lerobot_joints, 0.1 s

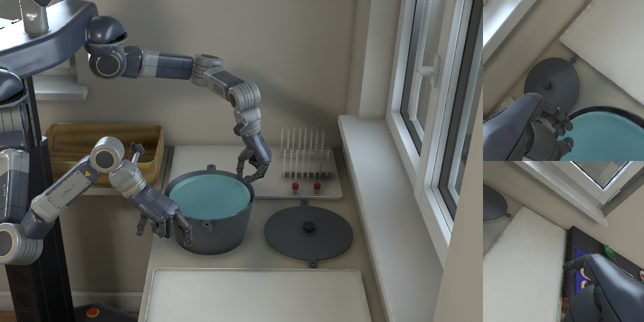R joints 45 48 -54 110 36 -96 20, 503 -197 257, 0 0 -100, 98 17 0, 96, tips 15 -13 123, 24 106 124, 6 106 125, -10 40 66, -21 39 60. L joints 38 77 -79 80 67 -92 54, 528 187 209, -44 -13 -89, -86 -23 46, 7, tips 15 -36 124, 24 -58 126, 6 -58 125, -10 -41 63, -21 -39 58. Torso joints 650. Base. Camera 1192 -1251 1206, -36 78 -51, 90 43 1
{"right_j1.pos": 45.4, "right_j2.pos": 48.5, "right_j3.pos": -53.8, "right_j4.pos": 110.1, "right_j5.pos": 36.5, "right_j6.pos": -95.6, "right_j7.pos": 19.8, "right_grip.pos": 100, "right_thumb_x.pos": 15.0, "right_thumb_y.pos": -12.5, "right_thumb_z.pos": 122.6, "right_index_x.pos": 23.7, "right_index_y.pos": 105.7, "right_index_z.pos": 124.3, "right_middle_x.pos": 6.3, "right_middle_y.pos": 106.1, "right_middle_z.pos": 125.3, "right_ring_x.pos": -9.8, "right_ring_y.pos": 40.4, "right_ring_z.pos": 65.7, "right_little_x.pos": -21.2, "right_little_y.pos": 39.2, "right_little_z.pos": 59.7, "left_j1.pos": 38.0, "left_j2.pos": 76.7, "left_j3.pos": -78.6, "left_j4.pos": 79.7, "left_j5.pos": 67.2, "left_j6.pos": -92.2, "left_j7.pos": 53.8, "left_grip.pos": 8, "left_thumb_x.pos": 14.5, "left_thumb_y.pos": -35.8, "left_thumb_z.pos": 123.7, "left_index_x.pos": 24.0, "left_index_y.pos": -58.2, "left_index_z.pos": 125.8, "left_middle_x.pos": 6.4, "left_middle_y.pos": -58.1, "left_middle_z.pos": 125.4, "left_ring_x.pos": -9.9, "left_ring_y.pos": -41.3, "left_ring_z.pos": 63.0, "left_little_x.pos": -21.2, "left_little_y.pos": -38.9, "left_little_z.pos": 57.8, "t1.pos": 649.6, "forward.pos": 0.0, "left.pos": 0.0, "turn_left.pos": 0.0}

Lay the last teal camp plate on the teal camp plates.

{"right_j1.pos": 45.4, "right_j2.pos": 48.5, "right_j3.pos": -53.8, "right_j4.pos": 110.0, "right_j5.pos": 36.4, "right_j6.pos": -95.5, "right_j7.pos": 19.8, "right_grip.pos": 100, "right_thumb_x.pos": 15.0, "right_thumb_y.pos": -12.6, "right_thumb_z.pos": 122.6, "right_index_x.pos": 23.6, "right_index_y.pos": 105.9, "right_index_z.pos": 124.6, "right_middle_x.pos": 6.2, "right_middle_y.pos": 106.3, "right_middle_z.pos": 125.2, "right_ring_x.pos": -9.9, "right_ring_y.pos": 40.5, "right_ring_z.pos": 65.6, "right_little_x.pos": -20.9, "right_little_y.pos": 39.3, "right_little_z.pos": 59.7, "left_j1.pos": 42.3, "left_j2.pos": 75.6, "left_j3.pos": -80.8, "left_j4.pos": 92.7, "left_j5.pos": 60.1, "left_j6.pos": -90.7, "left_j7.pos": 61.8, "left_grip.pos": 8, "left_thumb_x.pos": 14.6, "left_thumb_y.pos": -34.8, "left_thumb_z.pos": 124.7, "left_index_x.pos": 23.9, "left_index_y.pos": -58.1, "left_index_z.pos": 125.8, "left_middle_x.pos": 6.4, "left_middle_y.pos": -58.0, "left_middle_z.pos": 125.4, "left_ring_x.pos": -10.0, "left_ring_y.pos": -41.1, "left_ring_z.pos": 64.4, "left_little_x.pos": -20.7, "left_little_y.pos": -39.1, "left_little_z.pos": 58.2, "t1.pos": 649.6, "forward.pos": 0.0, "left.pos": 0.0, "turn_left.pos": 0.0}
